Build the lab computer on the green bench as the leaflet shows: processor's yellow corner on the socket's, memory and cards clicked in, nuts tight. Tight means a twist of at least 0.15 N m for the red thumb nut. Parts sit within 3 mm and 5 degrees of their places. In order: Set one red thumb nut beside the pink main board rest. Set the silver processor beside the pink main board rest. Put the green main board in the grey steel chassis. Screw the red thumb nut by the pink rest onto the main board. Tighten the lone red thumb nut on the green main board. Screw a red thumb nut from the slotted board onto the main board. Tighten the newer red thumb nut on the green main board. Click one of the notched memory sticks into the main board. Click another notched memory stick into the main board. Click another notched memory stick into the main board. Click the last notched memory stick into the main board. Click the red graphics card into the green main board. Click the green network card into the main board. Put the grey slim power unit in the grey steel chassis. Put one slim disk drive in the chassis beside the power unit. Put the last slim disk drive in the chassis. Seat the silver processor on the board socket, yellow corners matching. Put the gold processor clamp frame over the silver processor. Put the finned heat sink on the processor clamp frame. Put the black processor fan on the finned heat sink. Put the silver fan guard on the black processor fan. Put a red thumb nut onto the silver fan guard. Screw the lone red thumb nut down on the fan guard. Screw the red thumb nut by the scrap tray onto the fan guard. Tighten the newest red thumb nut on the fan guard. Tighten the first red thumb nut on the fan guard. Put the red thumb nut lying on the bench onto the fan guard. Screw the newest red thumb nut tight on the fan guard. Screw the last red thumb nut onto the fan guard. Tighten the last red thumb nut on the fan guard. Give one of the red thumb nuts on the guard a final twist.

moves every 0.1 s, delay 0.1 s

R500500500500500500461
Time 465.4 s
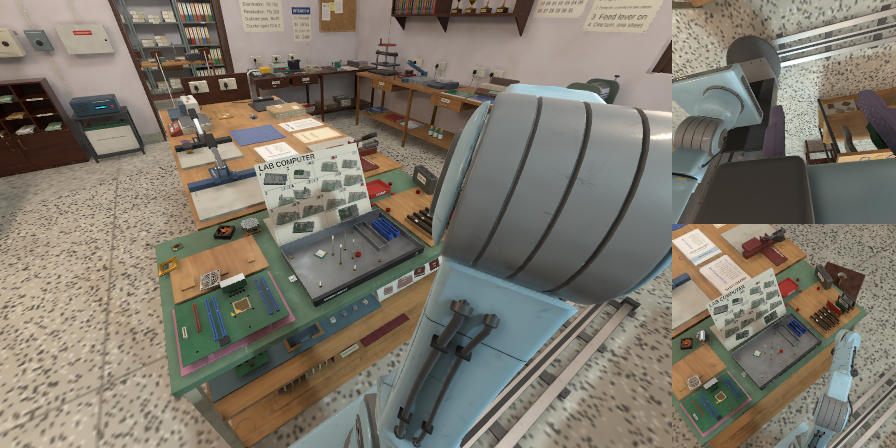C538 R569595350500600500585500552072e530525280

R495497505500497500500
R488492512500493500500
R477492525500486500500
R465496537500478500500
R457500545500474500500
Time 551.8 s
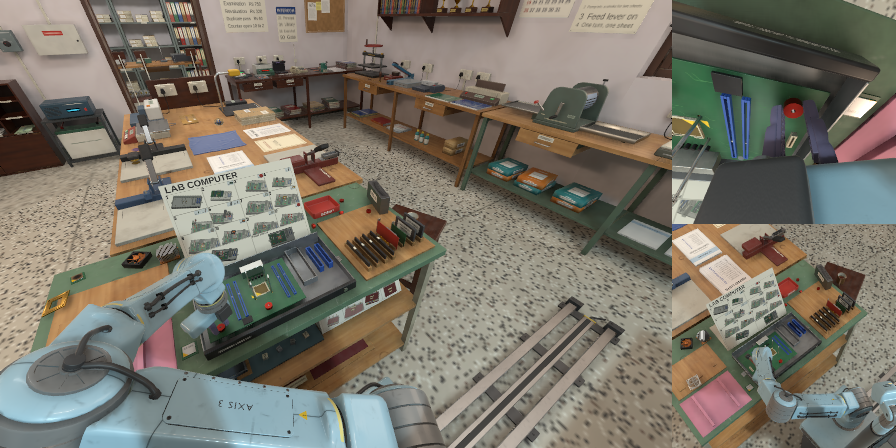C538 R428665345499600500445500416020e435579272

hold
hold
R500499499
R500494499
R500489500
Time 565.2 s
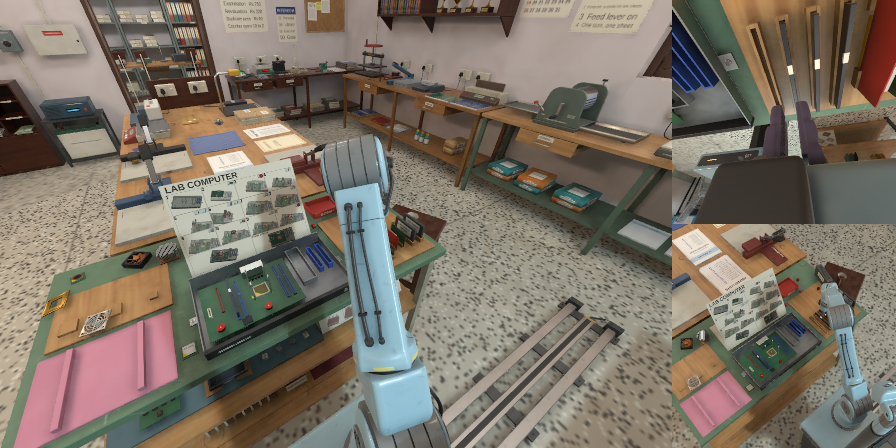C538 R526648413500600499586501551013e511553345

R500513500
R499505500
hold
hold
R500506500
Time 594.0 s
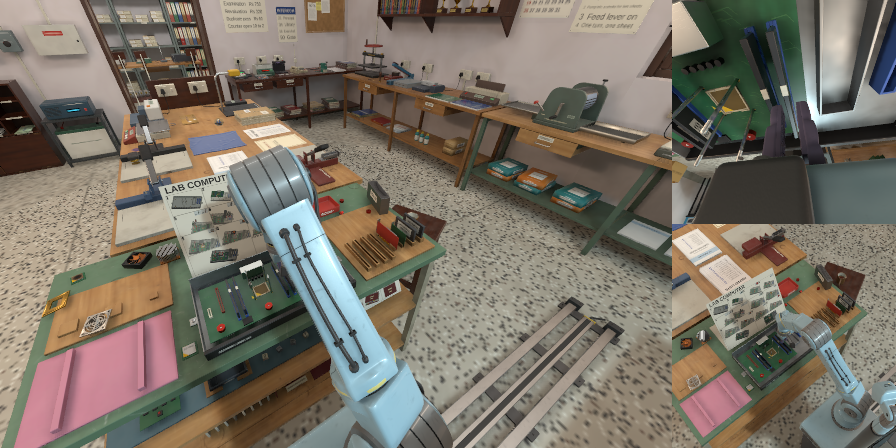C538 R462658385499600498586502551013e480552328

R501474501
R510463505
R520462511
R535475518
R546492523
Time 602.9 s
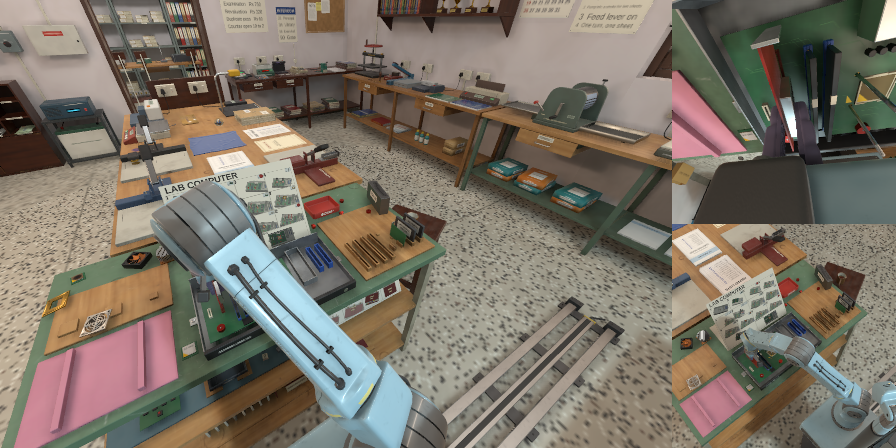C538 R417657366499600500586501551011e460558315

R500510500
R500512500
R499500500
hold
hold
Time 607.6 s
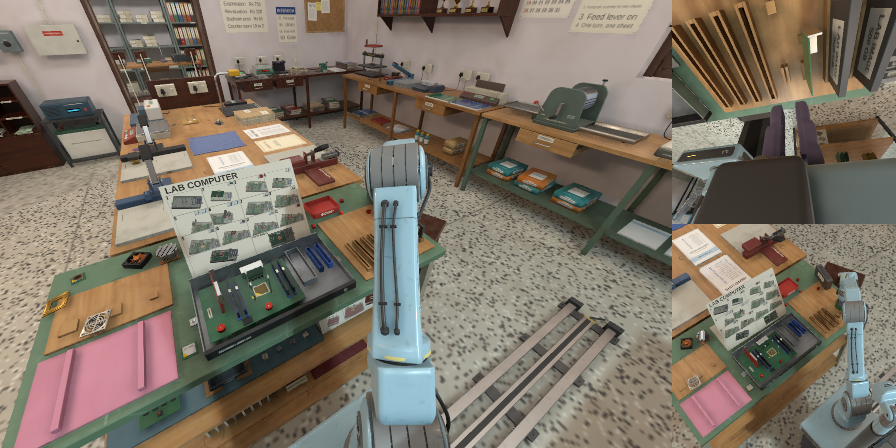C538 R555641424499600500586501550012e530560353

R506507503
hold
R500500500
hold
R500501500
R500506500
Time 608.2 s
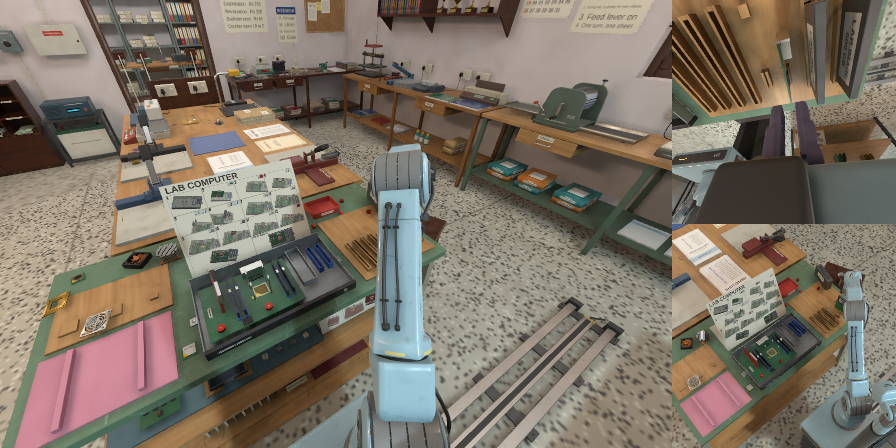C538 R560644426499600500586501550012e533563356

R500513501499500501500
R500518501
R500521500500500501500
R500521499
R500518500
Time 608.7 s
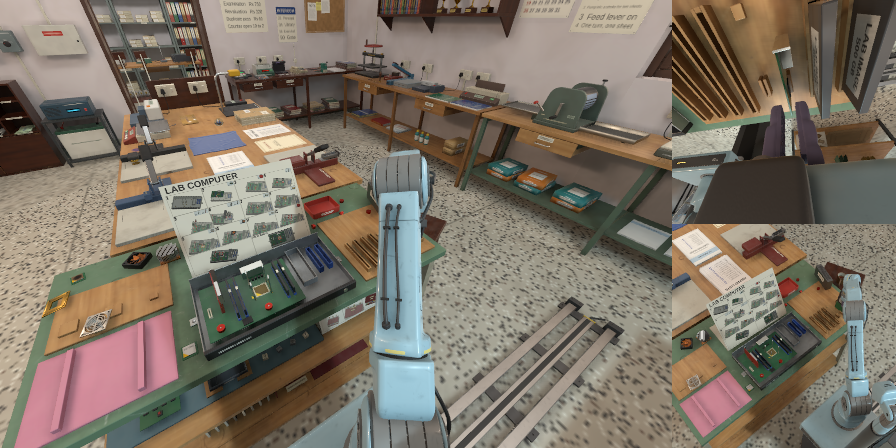C538 R560652426498600499586503550012e534567358

R500512501
R502506501
hold
R501500501
hold
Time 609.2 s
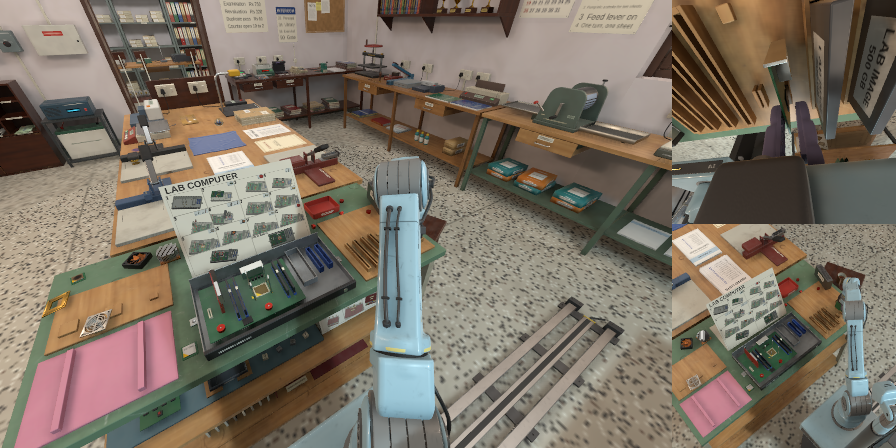C538 R560657426497600499586503550012e534569360

R501500500
hold
hold
R500500500500500500488
hold
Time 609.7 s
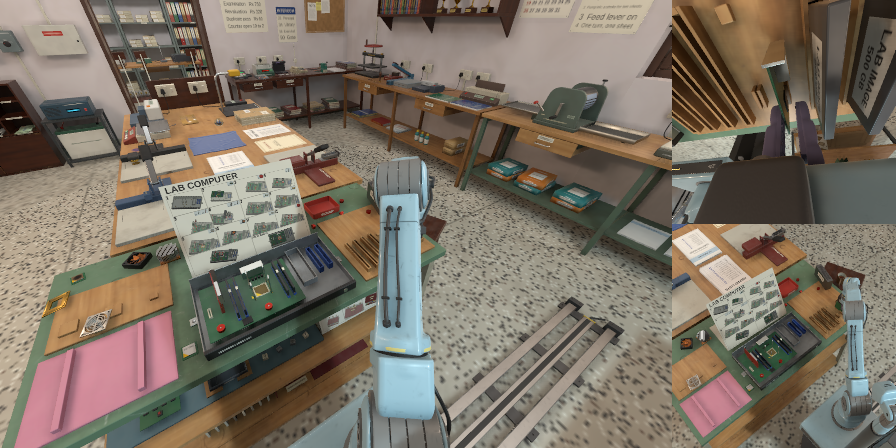C538 R561657427497600499586503550012e535569360

hold
hold
hold
hold
hold
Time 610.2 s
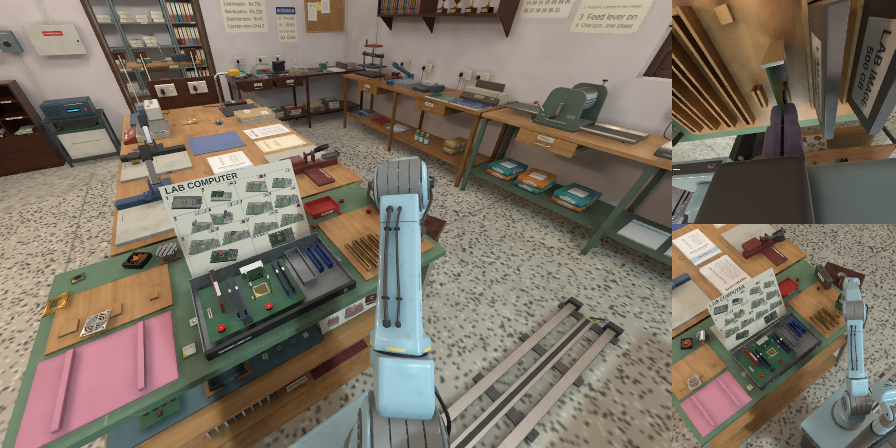C538 R561657427498600499586502550001e535569360

hold
R499486500
R499470500
R500453500
R497445499
R482452490
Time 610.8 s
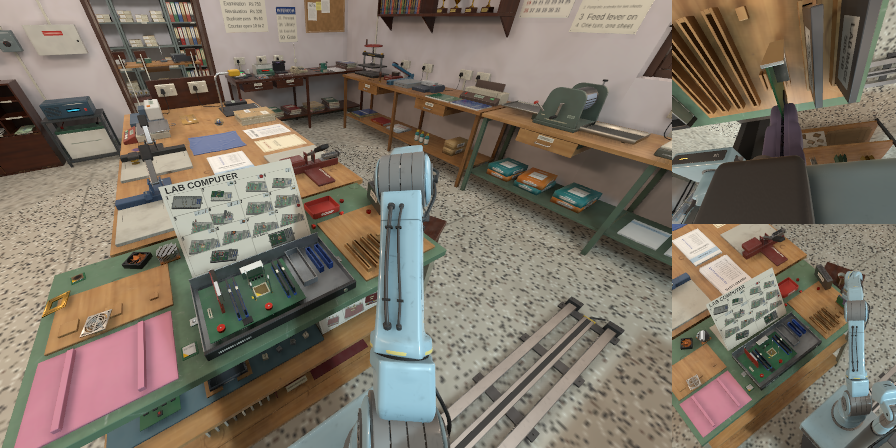C538 R560642427498600500586502550001e534564356

R464466482
R451484476
R446495473
R443500472
R443500473
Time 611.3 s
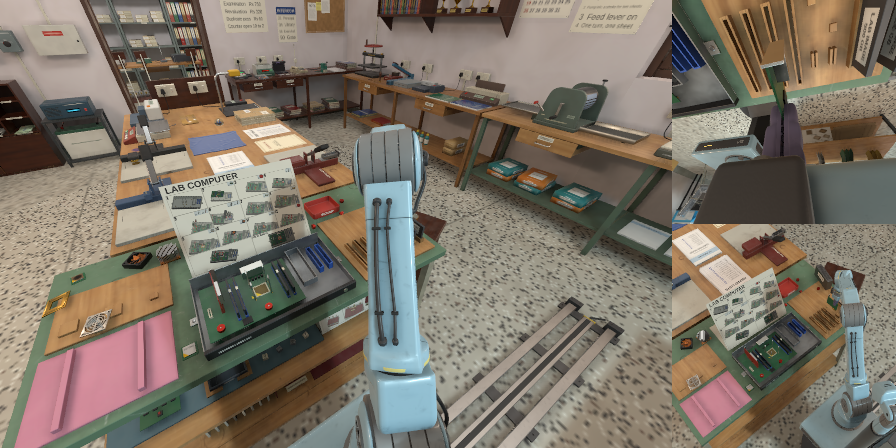C538 R537630415498600499586502550001e523550343

R442500472e471485474
R443500471
R442500471500499499500
R444499473
R442500472500500500500
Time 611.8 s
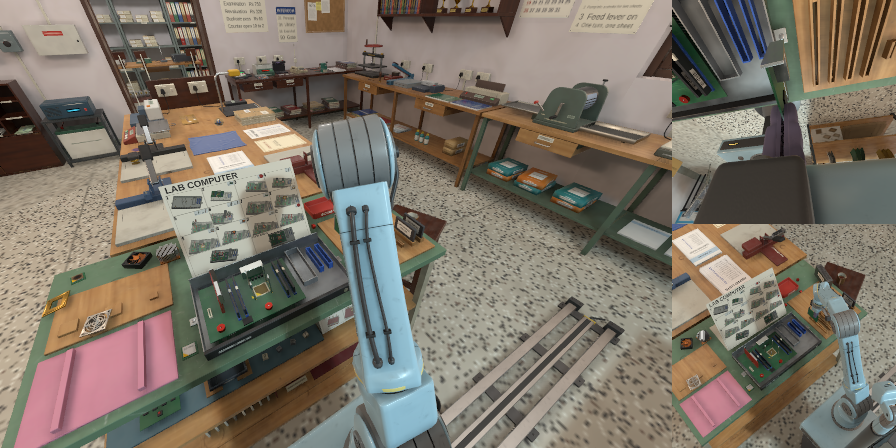C538 R505630400499600499586502551001e508541329

R443500472
R444500472
R443500472
R444500472
R443500472
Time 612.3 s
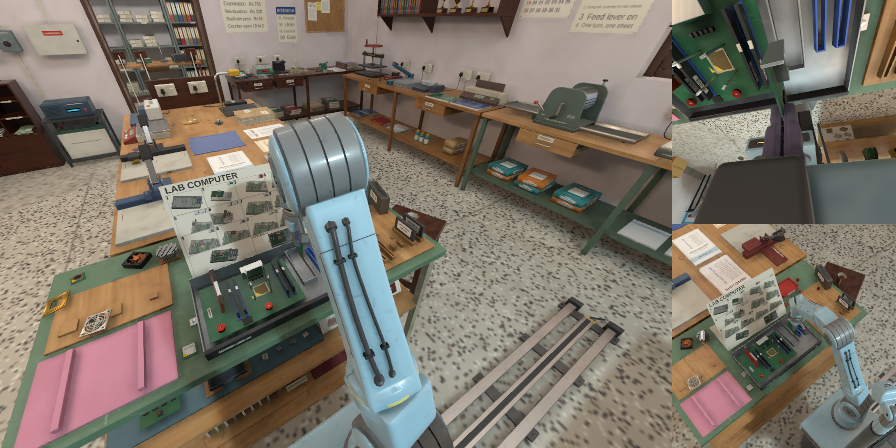C538 R473630384499600499586501551001e497538318

R443500473500500499500
R442500472
R443500472
R444500473
R443500472
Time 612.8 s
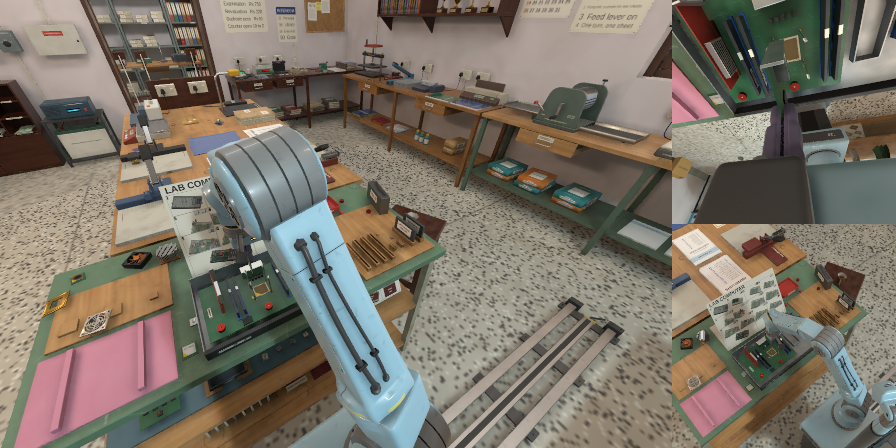C538 R442630369500600499586500551001e485540311

R444502472e471512488
R449512474
R457524479
R476536489
R492544496
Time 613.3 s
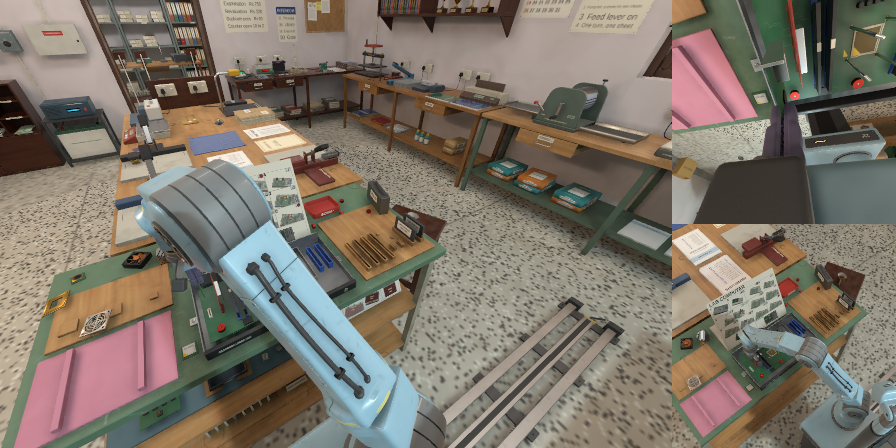C538 R415637355500600499586500551001e469547307

R500538500
R501525501
R501512501
R501504500
hold
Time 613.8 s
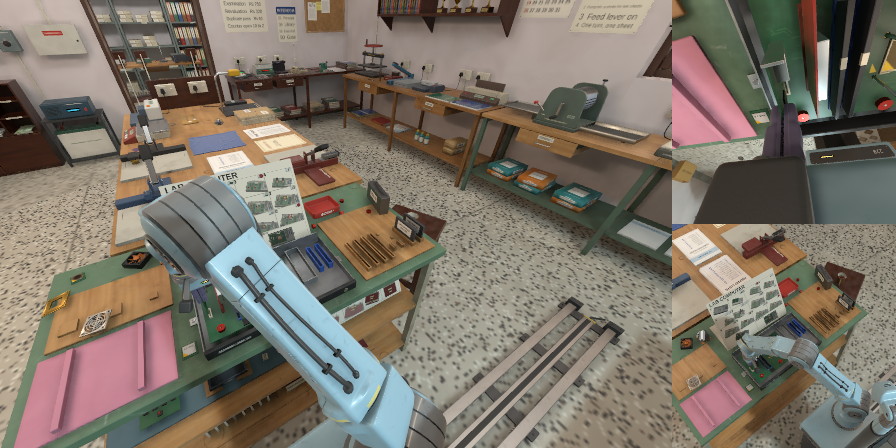C538 R414652355500600499586501551001e463554310

hold
hold
R500502500501499500500
R501504500
R501505500501500500500
R500505501
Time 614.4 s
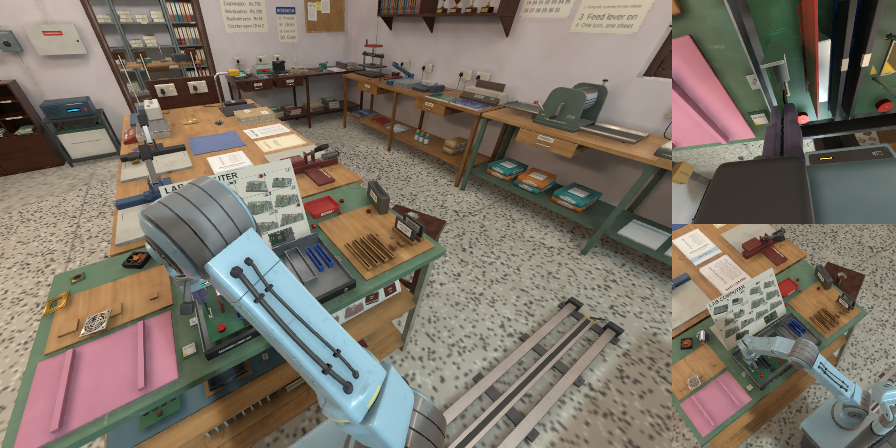C538 R414653355500600500586500551001e463554310

R499505500
R500505500
R500505500
R500505500
R500505500
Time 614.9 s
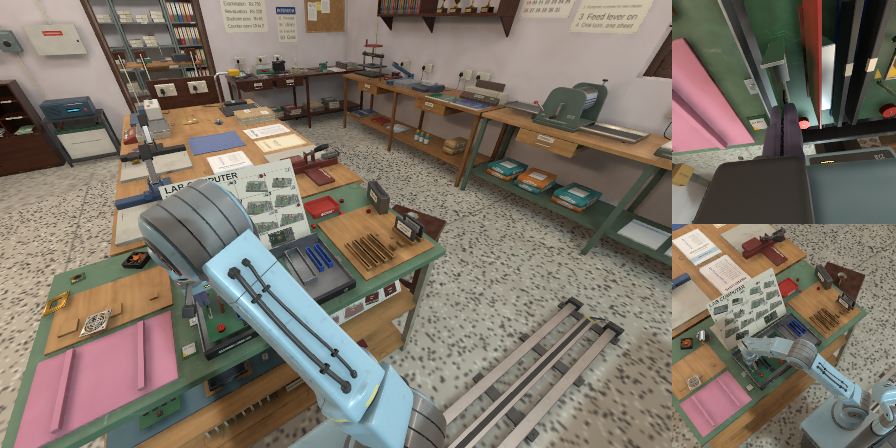C538 R414656355500600500586500551001e461555310

R500507499
R500509499
R500511499
R499513499
R499500500
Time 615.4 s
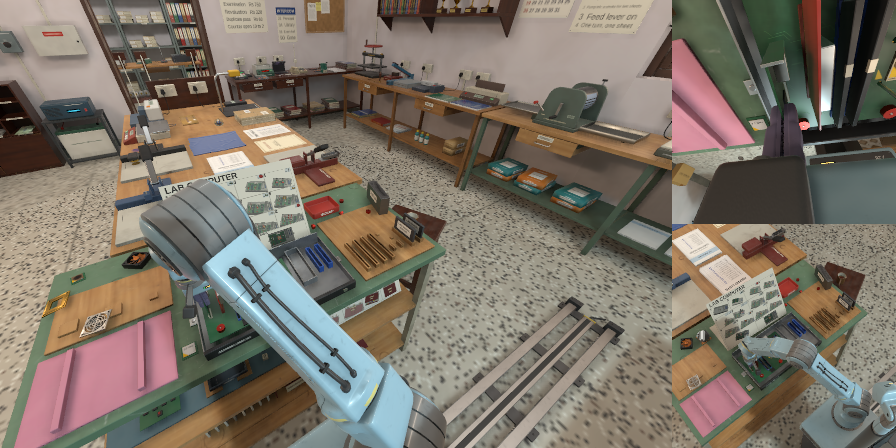C538 R414656356499600501586500551001e461556311

hold
hold
hold
hold
hold
R500500500500500500500
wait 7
R500500500500500500510
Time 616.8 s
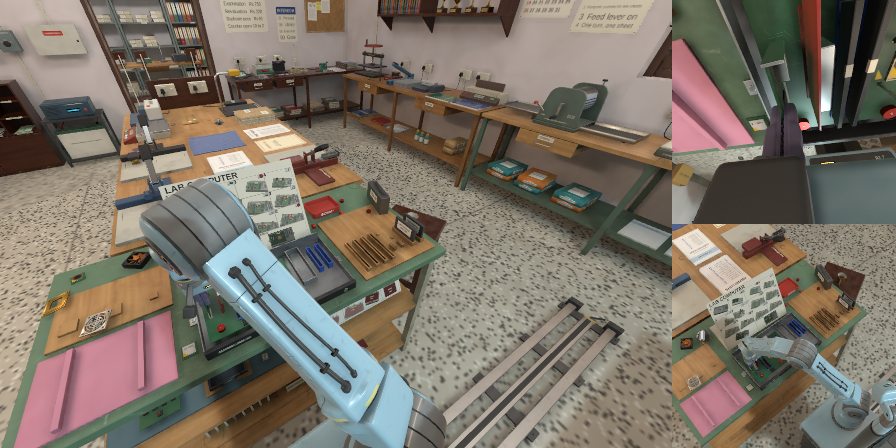C538 R414656355499600501586500551001e462555311

R500500500500500500507
hold
hold
R500499500
R500496500
R499490499
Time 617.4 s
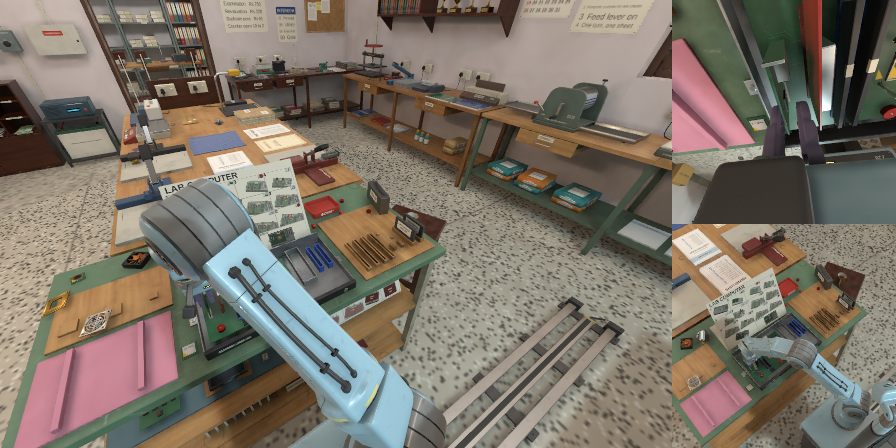C538 R414656355499600501586500551013e462555311

R499482499
R500477499
R500478500
R499483501
R500491501500500499500
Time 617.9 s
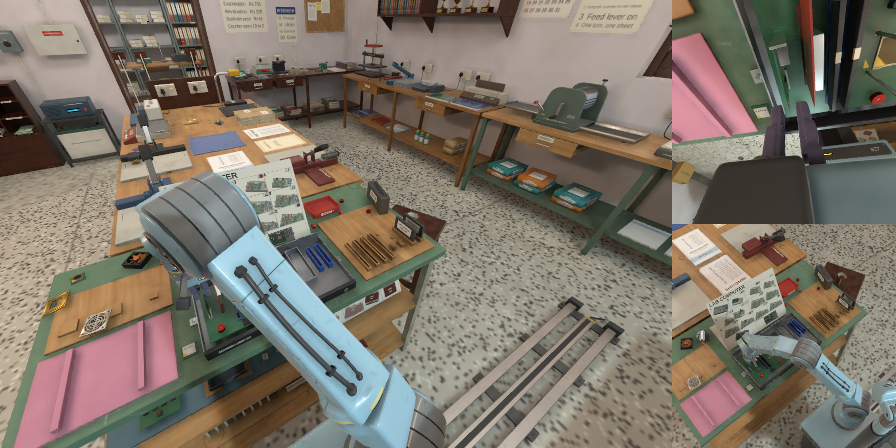C538 R414646355499600501586500551013e465551308

hold
R500500500
hold
hold
B500495500
B500485500
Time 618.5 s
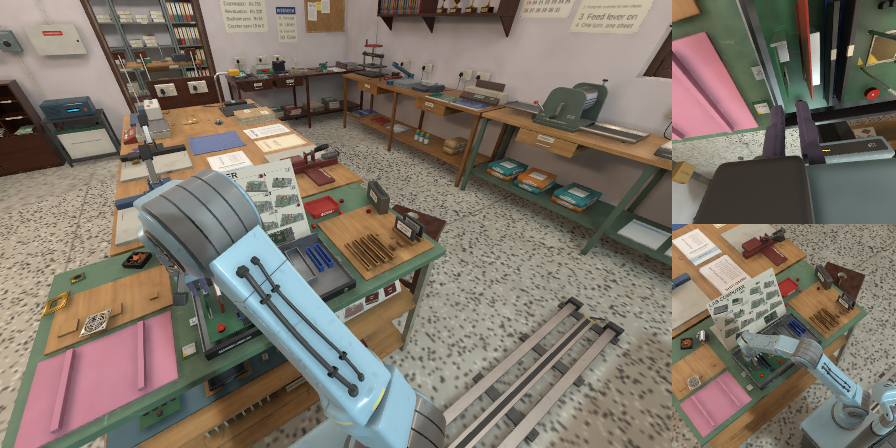C538 R414644355500600501586500551013e465551308

B500474500
B500464500
B499456500
B499449500
B500444500
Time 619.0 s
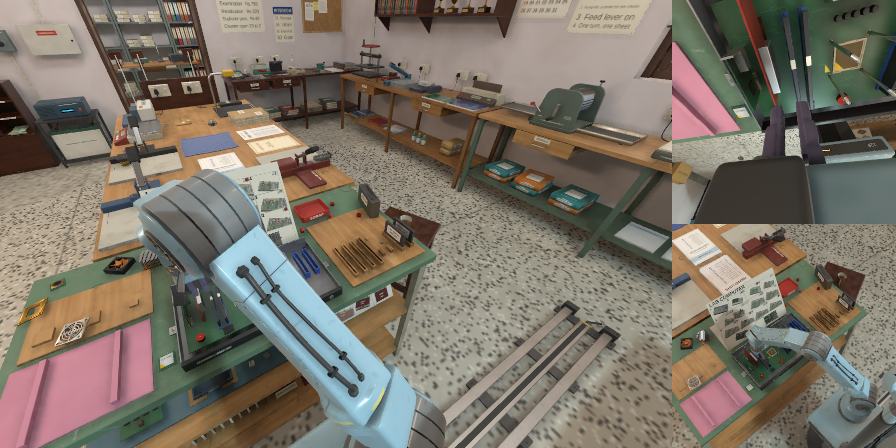C538 R414644355500600501586500551013e466551308

B499438500
B499436500
B500436500
B499437500
B499440500
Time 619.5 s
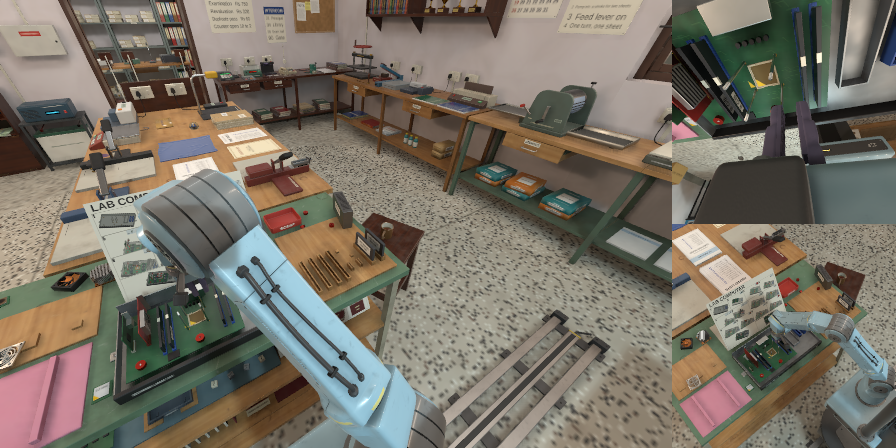C538 R414644355500600501586500551013e466551308

B500445500
B499451500
B499458500
B500468500
B500478500
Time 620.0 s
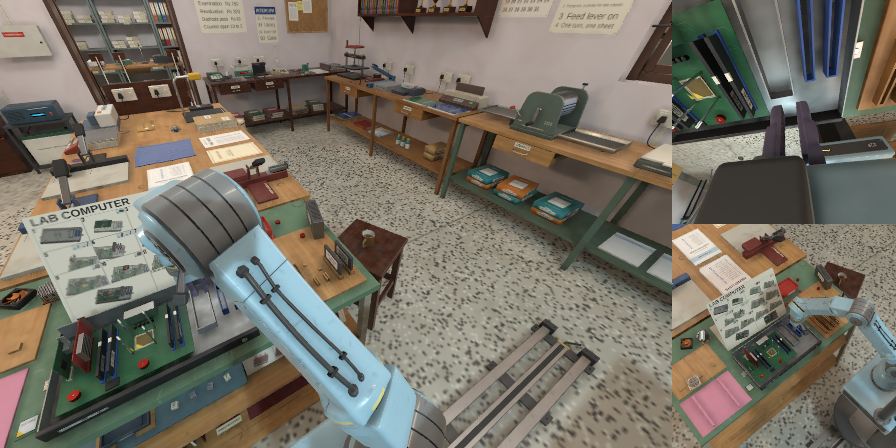C538 R414644355500600501586500551013e465551308

B500488500
hold
hold
hold
hold
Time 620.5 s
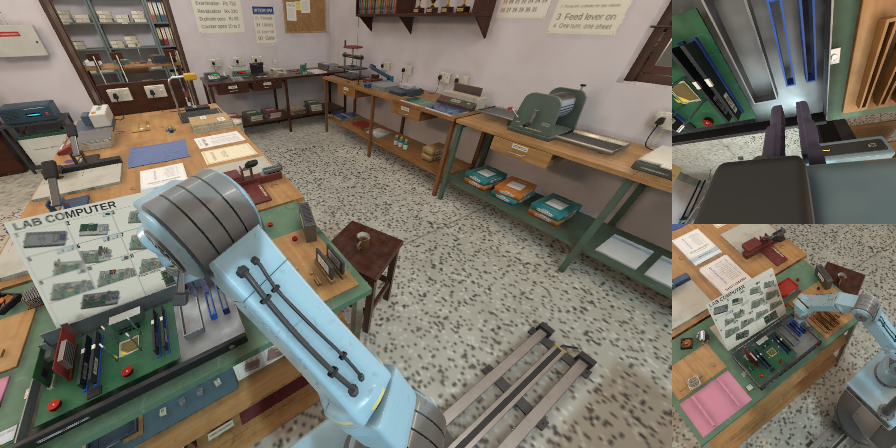C538 R414644355500600501586500551013e465551308

hold
R503489505500500500540
R507480512501501500500
R517485528501503501500
R525494543502504501500
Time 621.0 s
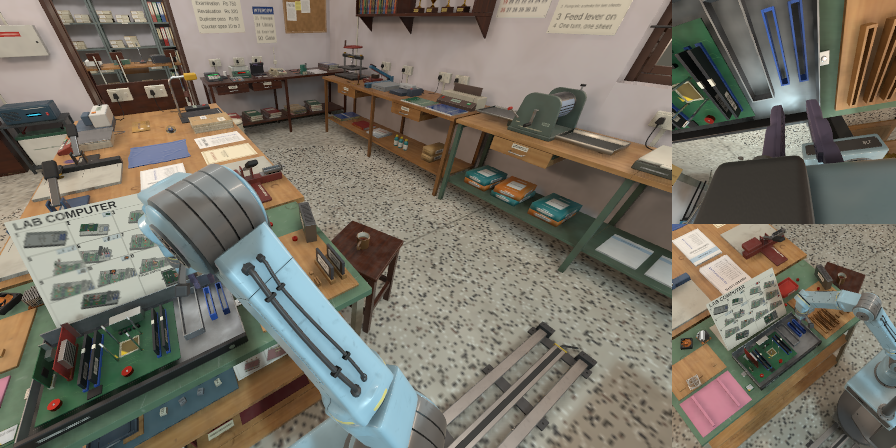C538 R416639359500600502586499550029e467549308

R530499552502504501500
R530500550502504501500
R530500551503504500500
R531500552503504501500
R530500551502505501500
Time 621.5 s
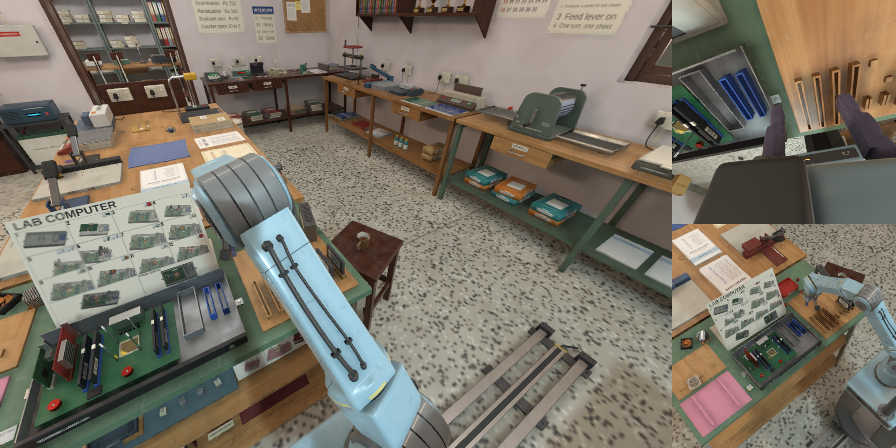C538 R433638387499600506590499543053e473551321

R530500551503505501500
R530500552503504501500
R530500552503504501500
R531501552503505501500
R530500551502505501500
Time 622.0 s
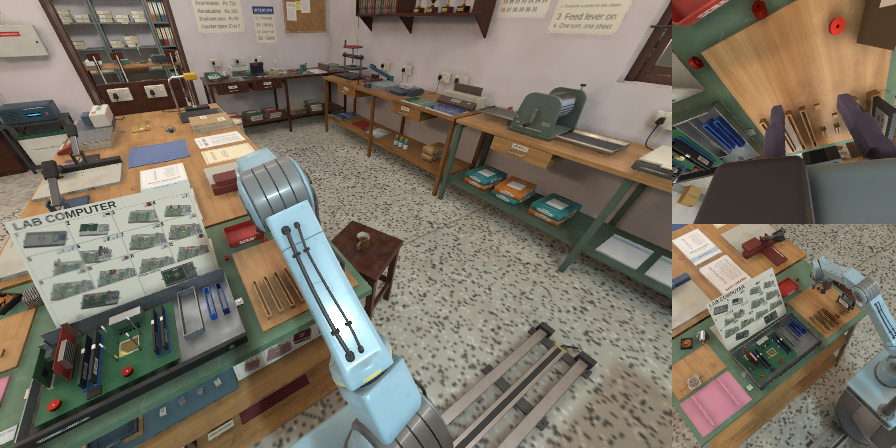C538 R450638415497599511594499535053e479559337

R530500552502504502500
R529501551503504502500
R527501546503504501500
R523502539502503501500
R517505529502502501500
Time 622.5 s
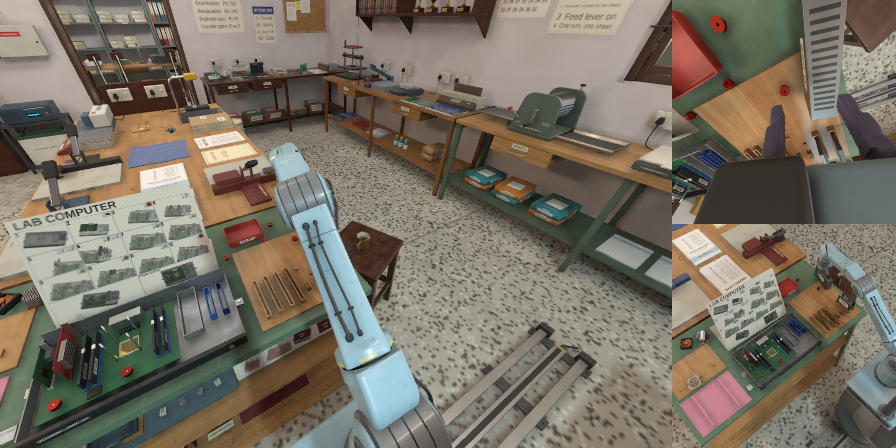C538 R466638442496599515596500528053e488574355

R510508518
R504506508501501500500
hold
hold
hold
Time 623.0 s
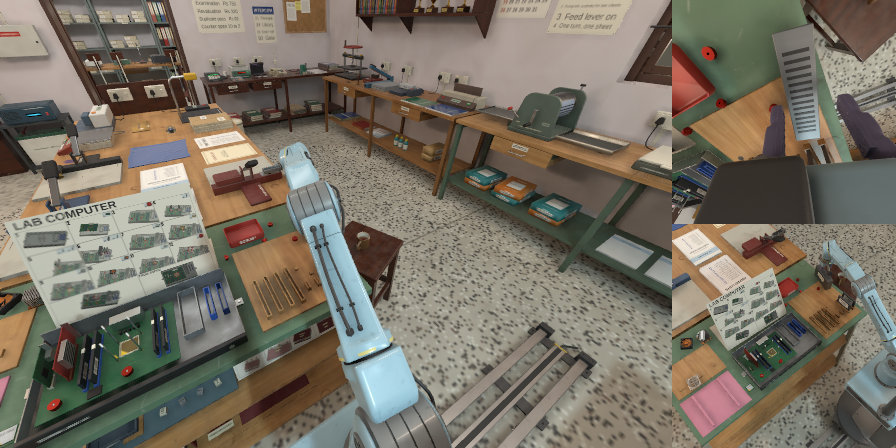C538 R470641449496599517597500526053e491583362

hold
hold
R499500500
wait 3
R500506498
R500513497500500501500
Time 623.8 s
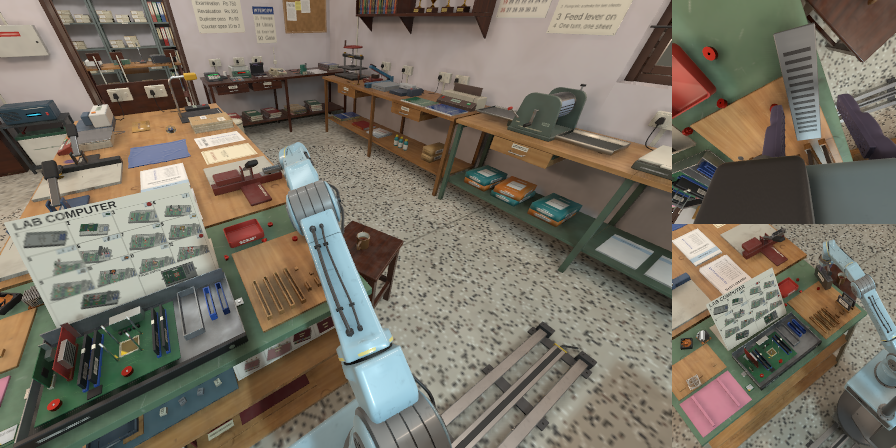C538 R470641449496598517597500526053e491583361

R500519497
R501521497500500501500
R500522498
R500518500
R501512500
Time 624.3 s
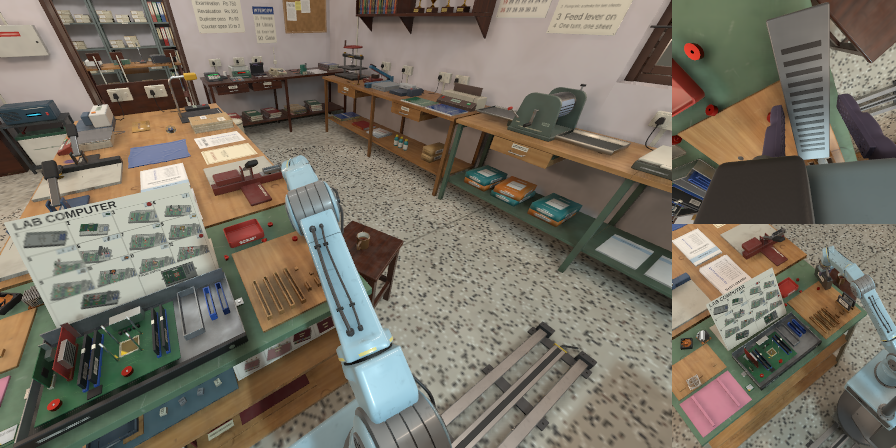C538 R470651447494598517597501526053e491583361

R503504500
R503501501
hold
hold
hold
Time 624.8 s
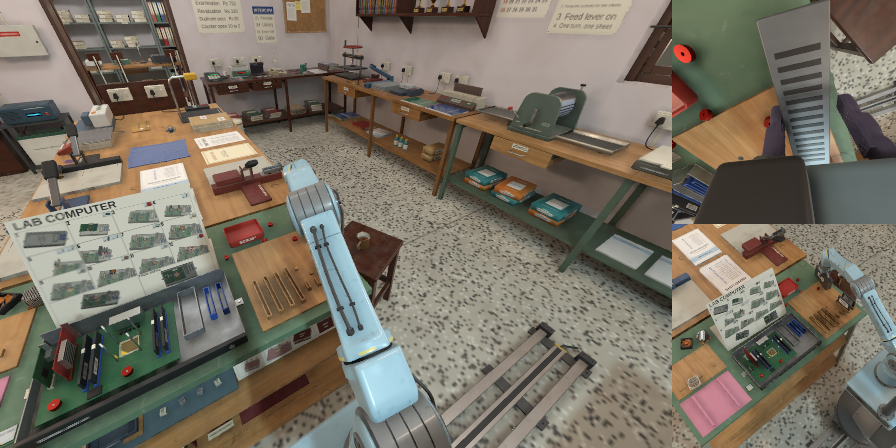C538 R471654448494598517597501526053e491584362

R500500500500500500460
R500500500500500500460
R500500500500500500460
R500500500500500500460
R500500500500500500490
R500500500500500500490
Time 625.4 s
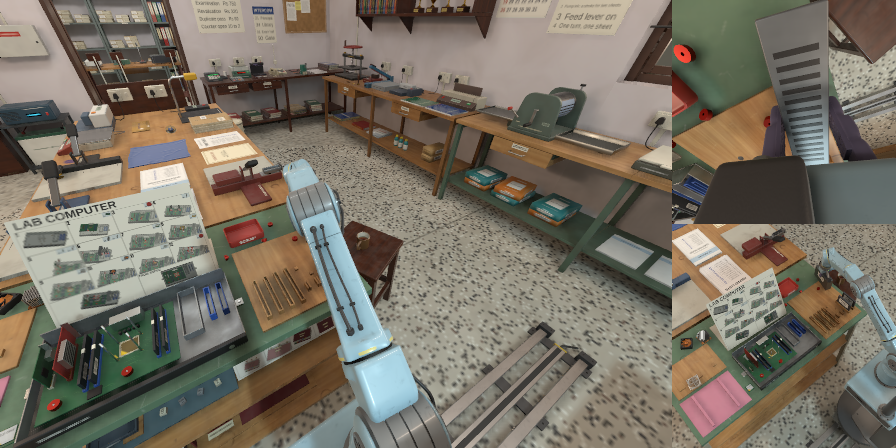C538 R471654448494598517597501526040e491584362

R500500500500500500490
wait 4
R500486500
R500471500
R500450500
R498438497
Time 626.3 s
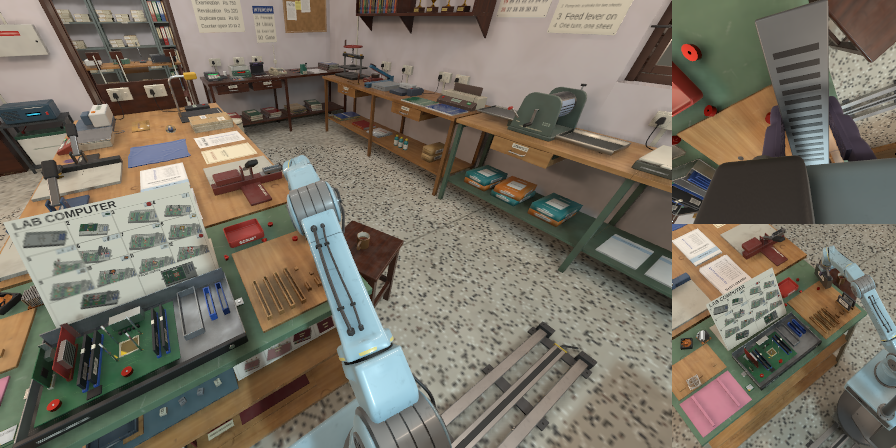C538 R471648447494599516597502526039e492582361

R487447484500499499500
R475463469500497500500
R465481458500496500500
R462490451501496500500e478464461
R461496450500496499500
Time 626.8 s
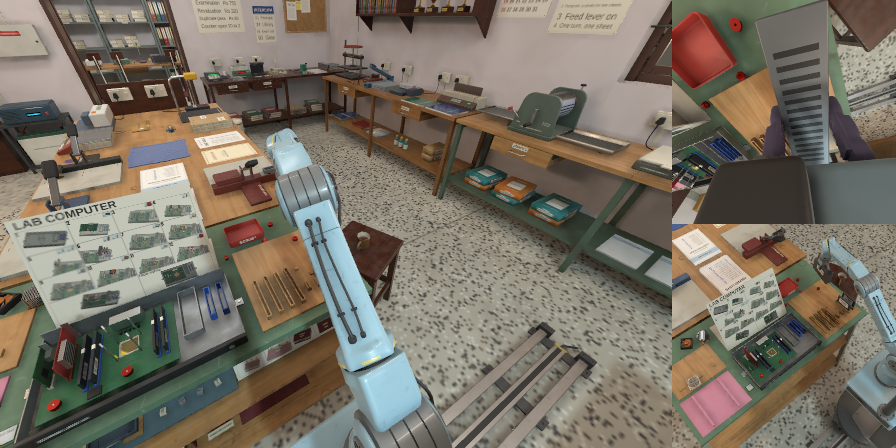C538 R461627436493599516596502529039e488568350

R461497449500496499500
R461497450500496499500
R460497450500495500500
R461498451500495500500
R461498451500496499500
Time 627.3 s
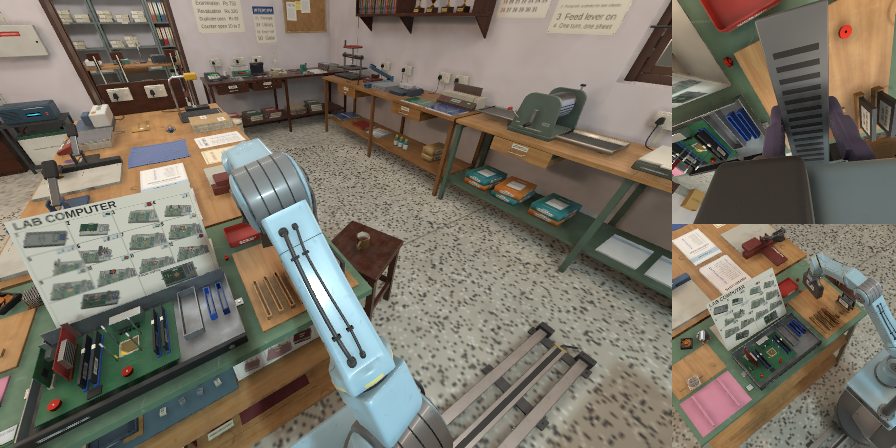C538 R439626408492598516593501537039e478555330

R460497450500496499500
R461497451500496500500
R461497450500496500500
R460498450501495499500
R461498451501495499500
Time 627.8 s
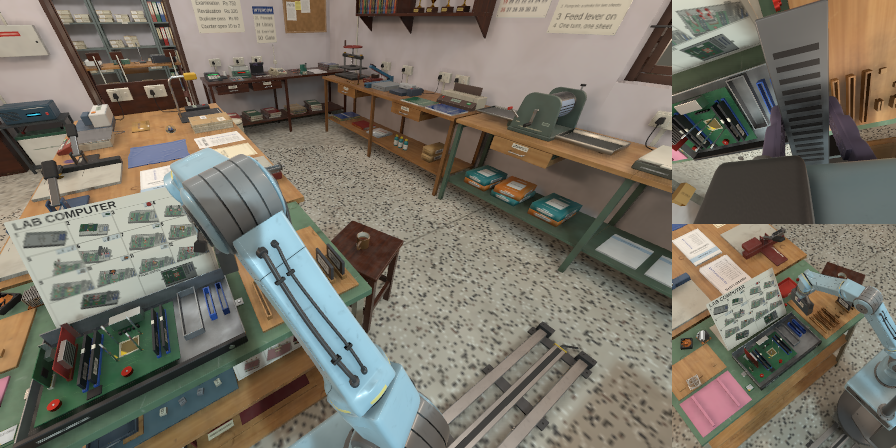C538 R417626381491599515590501544039e471550315

R462500452500496500500
R465510456500496500500
R470522463500497500500
R484535479
R496541493e483515499
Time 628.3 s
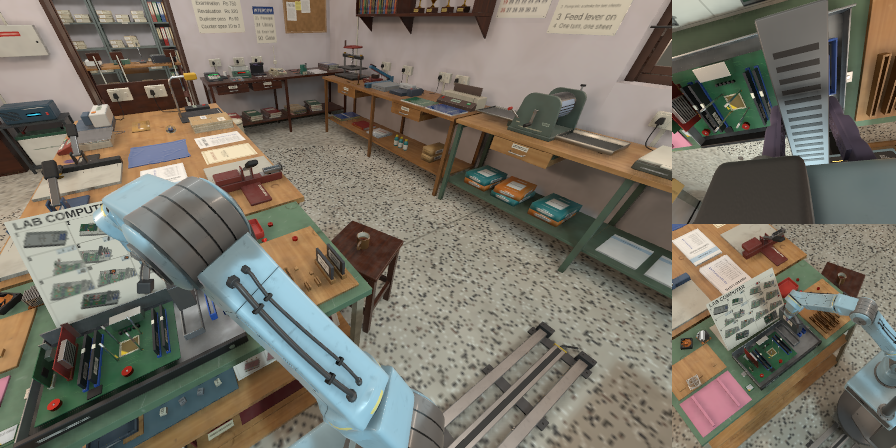C538 R397632357491598514586501550039e462552304

R501535500
R501523500
R502509500
hold
R501498500501499499500
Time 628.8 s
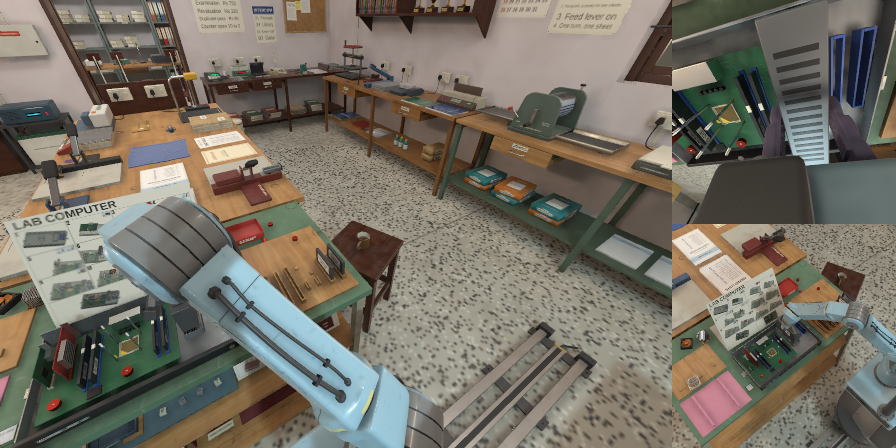C538 R395648355490599514586501550039e456557304

hold
hold
R501499500501500499500
R501501500
R501503500501500499500
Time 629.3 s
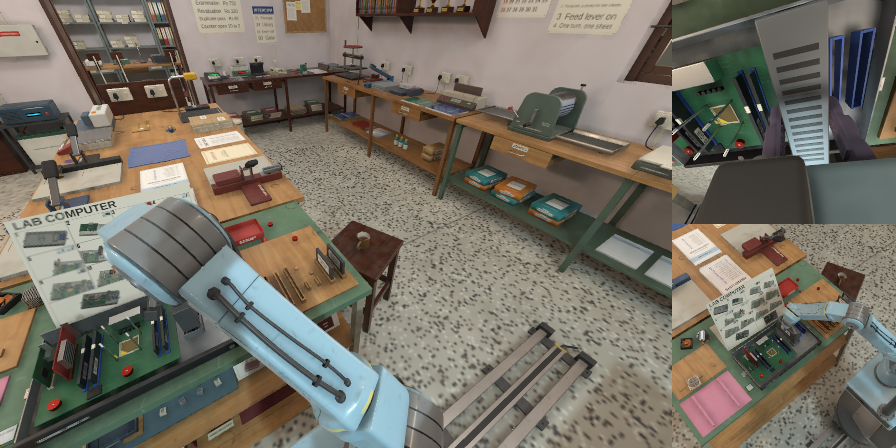C538 R395648355491598515586500551039e456558304

R501503500
R501502499
R501503500
R501503500
R501502500501500499500
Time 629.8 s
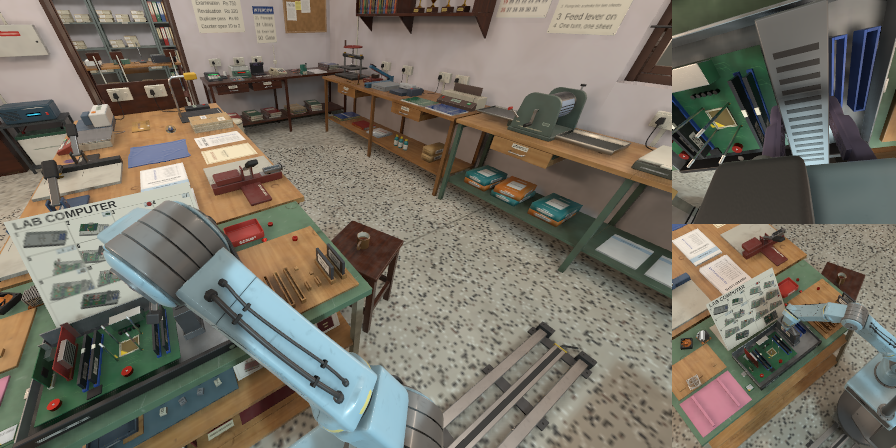C538 R396651355491598515586499551039e455559304

R500502500
R500503500
R501503500
R501502500
R501502500
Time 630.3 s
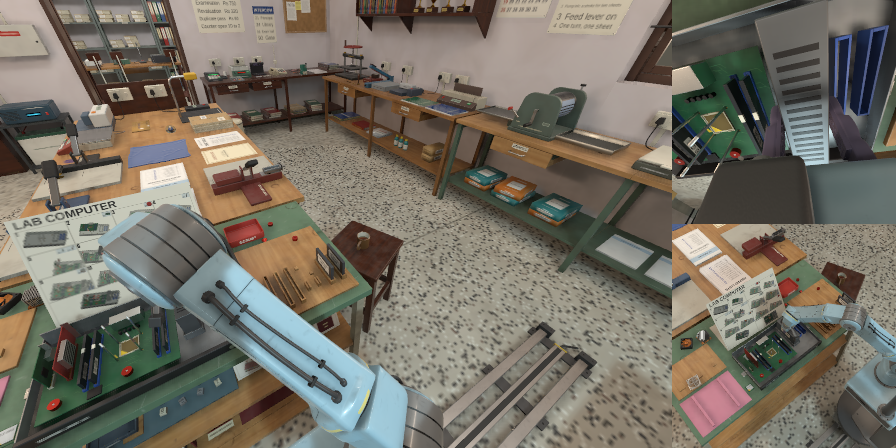C538 R396654355492598516586499551039e454560304

R501503500
R501503500
R500498500
hold
hold
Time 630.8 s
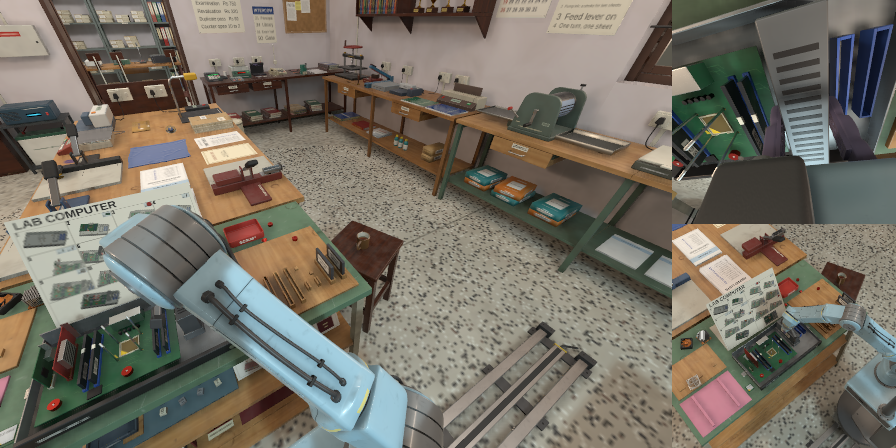C538 R395655355492598516586499551039e453561305

hold
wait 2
R501500500500500500512
hold
hold
R500500499
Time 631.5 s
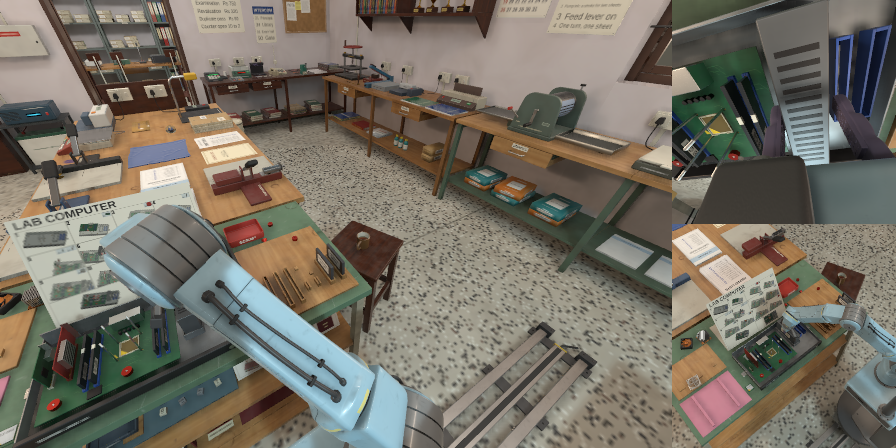C538 R396655355492598516586499551052e453560305

R499499499
R499494499
R499488499
R499482500
R499481500
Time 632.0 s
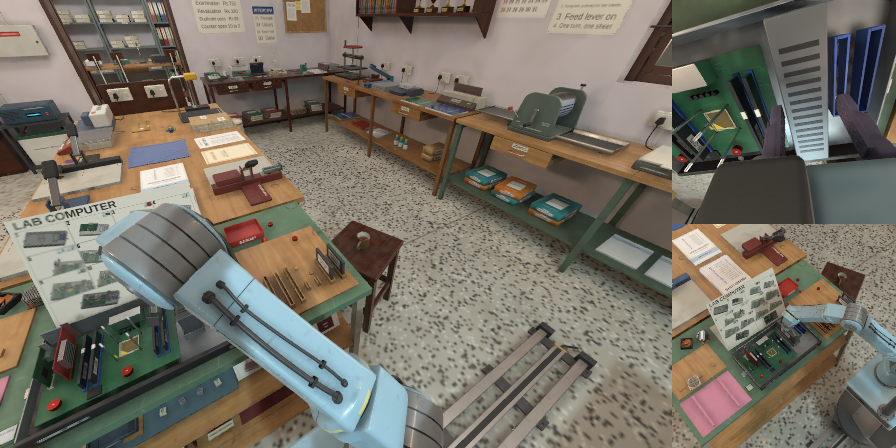C538 R395651355492598516586499551052e454559304

R500488500
hold
hold
hold
hold
R501501500
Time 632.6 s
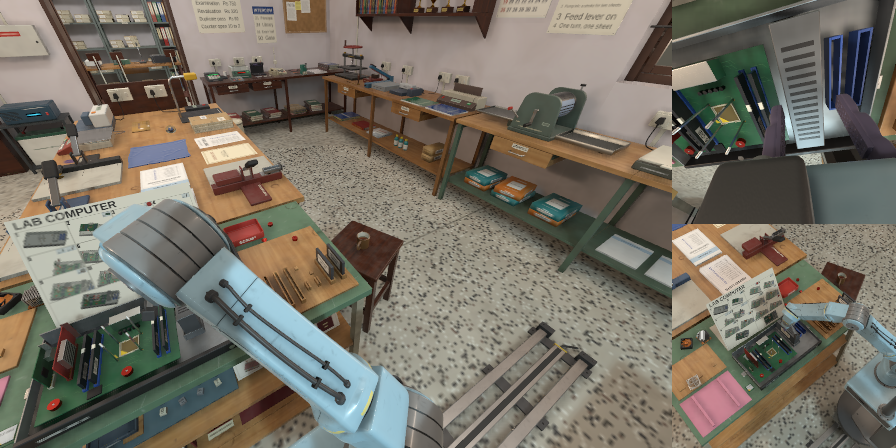C538 R395647355492598516586499551052e456558303

hold
hold
R505488503500500500466
R513478506499500500500
R533481513498500499500
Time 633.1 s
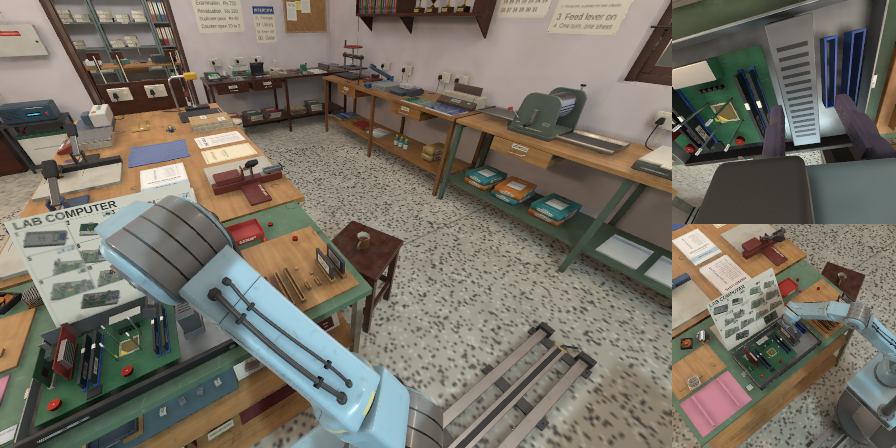C538 R397644356492598516586499551047e457556303

R550493520497500498500
R560497525497500499500
R560499524497500499500
R560500524497500498500
R559500524497500498500
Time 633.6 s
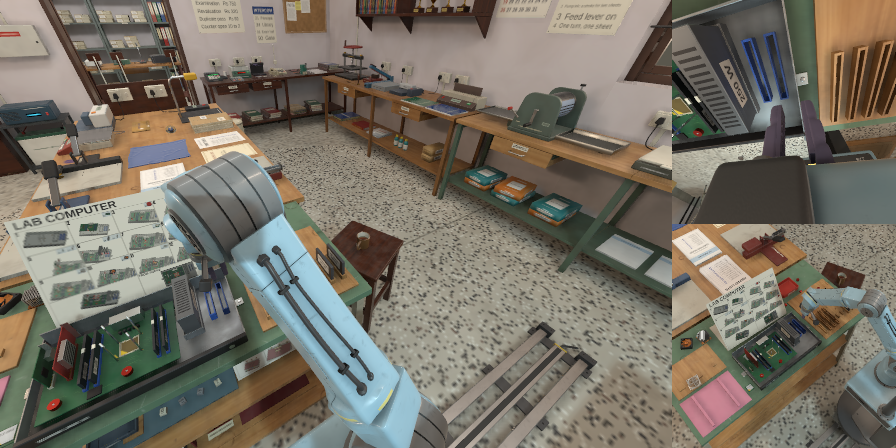C538 R426640367494599511586500551018e472546309

R560500524497500498500
R561500525
R561500525497500499500
R560500524497500498500
R561500524497500498500
